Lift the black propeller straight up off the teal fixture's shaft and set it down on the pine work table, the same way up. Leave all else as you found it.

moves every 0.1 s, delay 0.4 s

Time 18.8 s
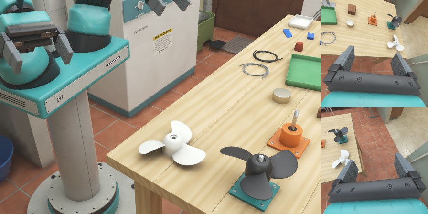C536 R444584403553547429426484434094 L510592500557549434430487430094

hold
R506501499
R515503497501499501500
R527505494503498502500
R539507492504497502500
R546508490505496503500
R548509489505496503500
R550510489505496503500
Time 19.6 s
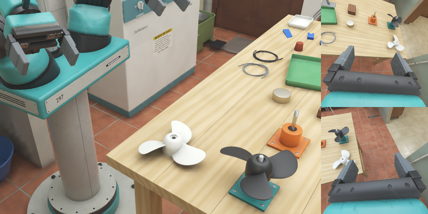C536 R449584403553548430427484434094 L510592500557549434430487430094

R551511490505496503500
R550510490505496503500
R549511489505496503500
R548512489505496502500
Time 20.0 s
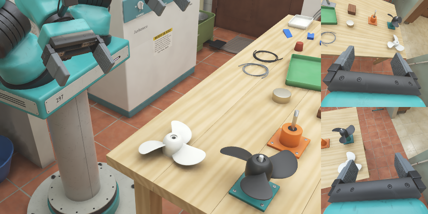C536 R469588398554556437431485429094 L510592500557549434430487430094

R549512490505496502500
R549512490505496503500
R549514489505495503500
R547515489505495503500
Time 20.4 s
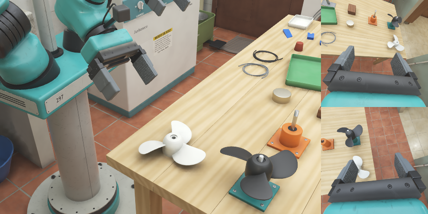C536 R491593394554563444436488424094 L510592500557549434430487429094

R548516489505496502500
R548517490505496502500
R547519490505496503500
R546521489505496503500
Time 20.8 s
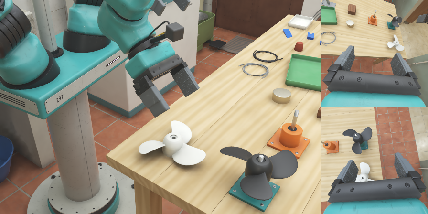C536 R512599389554569453442491419094 L510592500557549434430487430094

R545523490505496502500
R542524491505496502500
R538526491505496502500
R530523493504497502500
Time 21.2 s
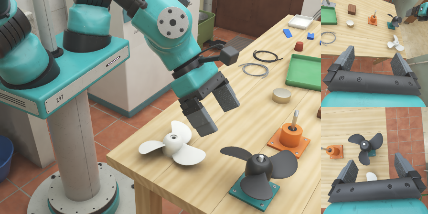C536 R533607385553575461446494416094 L510592500557549434430487430094

R521518496502498501500
R511510498501499500500
R504505499
R501500499
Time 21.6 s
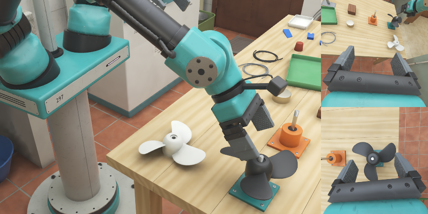C536 R551618381552580470451499413094 L510592500557549434430487430094

hold
R500500500
hold
R500500500
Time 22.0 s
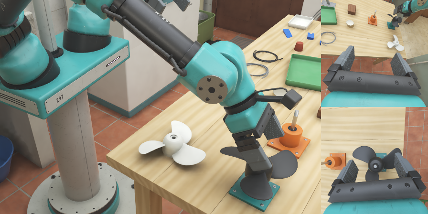C536 R555622381552581472453500412094 L510592500557549434430487430094

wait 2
R500509501501500501490
R499517501501500501480
R499521501
R500518500500501500482
R500513500
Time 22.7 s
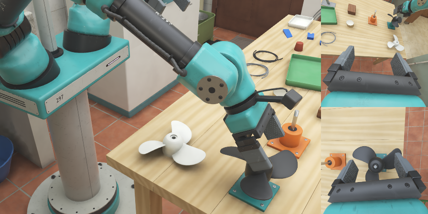C536 R555622381552581472453500412094 L510592500557549434430487430094

R500505500
R500502500
R500501500
R500500500500500500474
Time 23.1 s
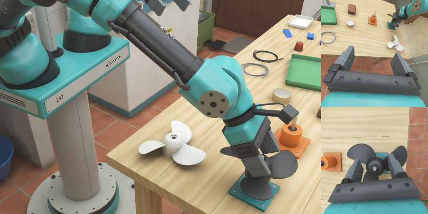C536 R555630381551582472452500412064 L510592500557549434430487430094

R500500500
hold
hold
hold
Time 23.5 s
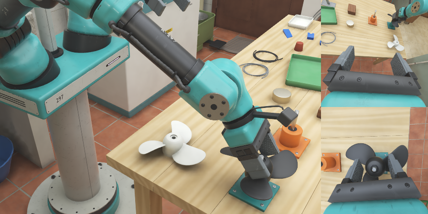C536 R555631381551582472452500412060 L510592500557549434430487430094

hold
R500497500
R500493500
R500487500
R500482500
R500477500
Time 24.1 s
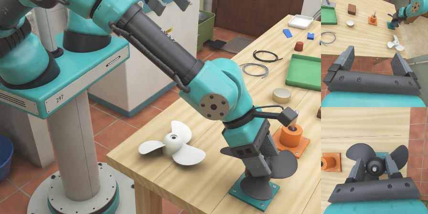C536 R555631381551581472452500412052 L510592500557549434430487430094

R500476500
R500476500
R500477500
R500479500
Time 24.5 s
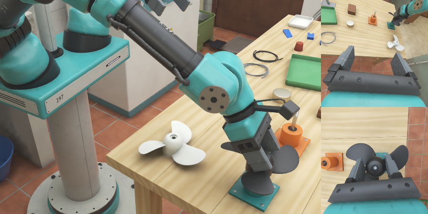C536 R555626381551582472452500412052 L510592500557549434430487430094

R500484500
R500490500
hold
hold
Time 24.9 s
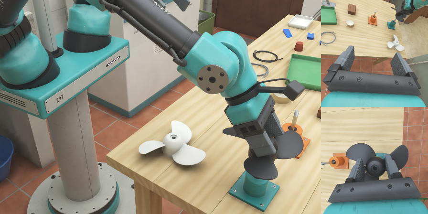C536 R555616381551581472452500412052 L510592500557549434430487430094

hold
R500500510500499500500
R499500522500498500500
R499499535500497500500
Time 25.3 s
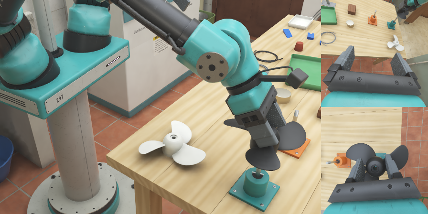C536 R555611381551582472452500412052 L510592500557549434430487430094

R498499545500496500500
R498499551500496500500
R498500552500496500500
R498500554500496501500
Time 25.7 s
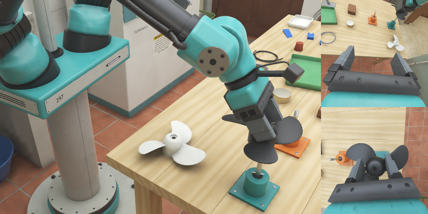C536 R555611387552581473453500411052 L510592500557549434430487430094

R498500554500496501500
R499502553501496500500
R499505553501496500500
R498512551500496500500
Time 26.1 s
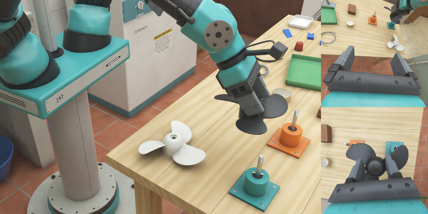C536 R554611410553581476459500409052 L510592500557549434430487430094

R498521548500496500500
R498531541500495501500
R498539533500496501500
R499545523500497500500
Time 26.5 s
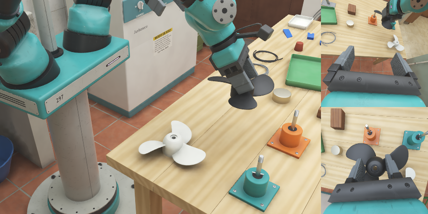C536 R553613433555581480464500407052 L510592500557549434430487430094

R499545514500498500500
R499536506
R500526503
R500517501
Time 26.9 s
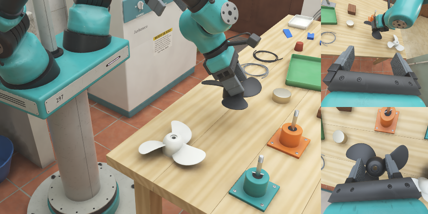C536 R552628449555581483470500405052 L510592500557549434430487430094

R500510500
hold
R499501500
hold
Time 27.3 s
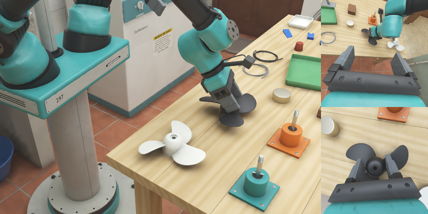C536 R552642452556582484472500404052 L510592500557549434430487430094

hold
R500501500500500500526
hold
hold
R500499500
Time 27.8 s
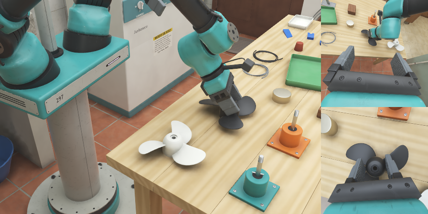C536 R552644451556581484471500404052 L510592500557549434430487430094

hold
R500497500500500500516
R500490500
R499481500
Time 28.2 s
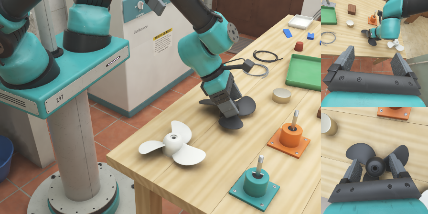C536 R552644452556581484471500404075 L510592500557549434430487430094

R495470501
R490461503
R483458505
R479462506
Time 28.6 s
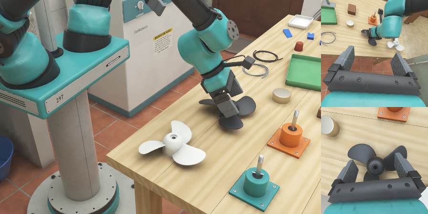C536 R552641452556581483471500404094 L510592500557549434430487430094

R480470506
R486481504
R493491502
R498497501
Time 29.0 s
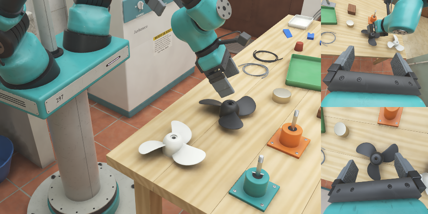C536 R546624453556581483471500404094 L510592500557549434430487430094

hold
hold
hold
hold
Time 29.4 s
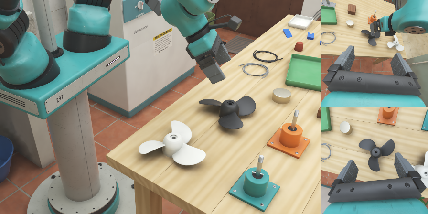C536 R541617455556581484471500404094 L510592500557549434430487430094

hold
hold
hold
hold
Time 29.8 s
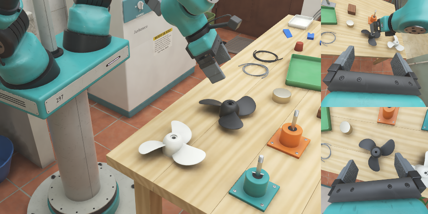C536 R541617455556581484471500404094 L510592500557549434430487430094

hold
hold
hold
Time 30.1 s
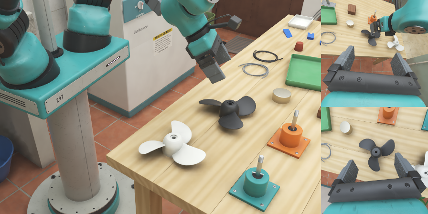C536 R541617455556581484471500404094 L510592500557549434430487430094

hold
hold
hold
hold
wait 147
done
